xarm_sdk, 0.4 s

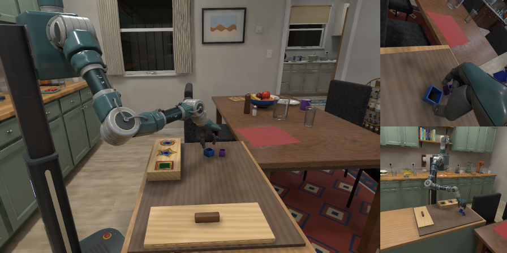R 498 -362 73, 0 0 -100, 100 -9 0, 29, tips 15 16 124, 15 78 125, 7 43 74, -10 41 66, -21 39 59. Base. Camera -205 -971 492, 65 68 -34, 72 -70 -2
arm.set_servo_cartesian([498.4, -361.9, 72.6, 179.7, 0.2, 84.8])
arm.set_gripper_position(260)
arm.move_thumb(15.1, 16.0, 124.1)
arm.move_index(15.1, 77.6, 125.4)
arm.move_middle(6.6, 43.1, 74.4)
arm.move_ring(-9.8, 40.5, 66.1)
arm.move_little(-21.5, 38.9, 59.5)
base.move(0.0, 0.0, 0.0)

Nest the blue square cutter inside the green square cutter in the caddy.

arm.set_servo_cartesian([497.0, -360.5, 72.6, 179.7, 0.1, 84.8])
arm.set_gripper_position(264)
arm.move_thumb(15.1, 15.5, 124.1)
arm.move_middle(6.6, 43.2, 73.7)
arm.move_ring(-9.9, 40.5, 65.7)
arm.move_little(-21.2, 38.8, 59.5)
